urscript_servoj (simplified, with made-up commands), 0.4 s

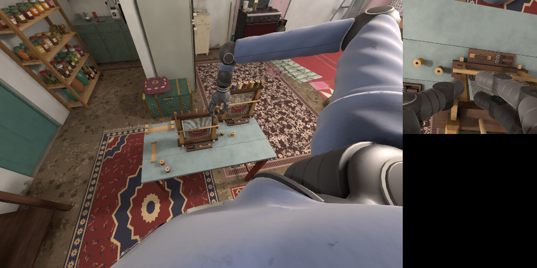R joints 103 60 -115 117 -72 1 64, 646 -371 377, 0 6 -100, 13 99 6, 13, tips 0 -18 177, 15 17 178, -15 17 179. Torso joints 909. Base. Head -23 53. Camera 124 -38 996, 54 -23 -81, -40 -92 0
servoj([1.7952, 1.0456, -2.0005, 2.0464, -1.2636, 0.0162, 1.1094])
rq_move(234)
set_thumb([0.000, -0.018, 0.177])
set_index([0.015, 0.017, 0.178])
set_middle([-0.015, 0.017, 0.179])
set_torso([0.909])
set_base([0.000, 0.000, 0.0000])
set_head([-0.4066, 0.9333])

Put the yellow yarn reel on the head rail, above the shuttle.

servoj([1.8441, 1.0628, -1.9974, 2.0441, -1.2975, 0.0566, 1.0921])
rq_move(233)
set_index([0.015, 0.016, 0.178])
set_base([0.000, 0.000, -0.0001])
set_head([-0.4050, 0.9329])
